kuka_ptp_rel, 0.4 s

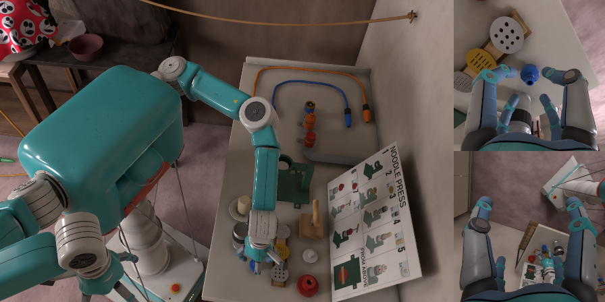R joints 127 92 -90 118 -54 102 142, 328 -329 376, 0 0 -100, 0 100 0, 126, tips 0 -73 123, 72 0 123, 0 72 123, -72 0 123. L joints 99 17 -100 67 -72 68 3, 502 4 67, 0 0 -100, 48 -88 0, 53, tips 0 33 124, 33 0 123, 0 -33 123, -33 0 123. Torso joints 403. Base. Camera 659 -439 1147, -32 54 -78, 85 52 1

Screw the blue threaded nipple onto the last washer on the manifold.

L: PTP_REL {A1 -3.42, A2 -2.45, A3 -1.47, A4 -2.98, A5 -1.76, A6 -2.38, A7 -0.67}
L: GRIP(53.3)
